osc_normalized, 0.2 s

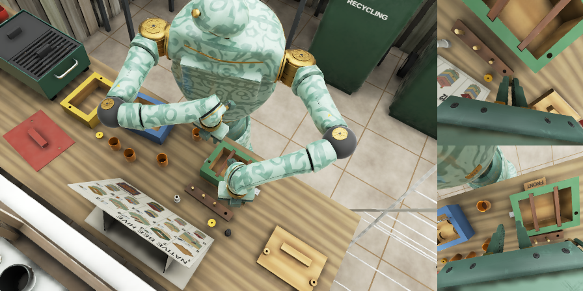R 335 17 182, -12 4 -99, 37 93 -1, 25. L 518 137 108, 1 0 -100, -18 98 0, 8. Base. Camera 884 99 1175, -47 -5 -88, -22 97 7

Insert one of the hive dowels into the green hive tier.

[0.000, 0.000, 0.000, 0.000, 0.000, 0.000, 0.55, -0.183, 0.131, 0.130, 0.000, 0.000, 0.000, 1.00, 0.000, 0.000, 0.000]
